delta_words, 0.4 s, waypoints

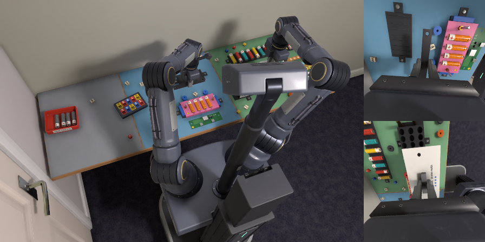R 431 1005 903, 0 100 0, 35 0 -94, 13. L 75 1121 885, 0 100 0, 35 0 -94, 18. Base. Camera 1202, 3 86 51, 100 -4 0

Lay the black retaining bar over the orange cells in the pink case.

R right 0 tipaway 0 close 12 L right 47 up 3 near 70 tipaway 0 close 10 B500500500
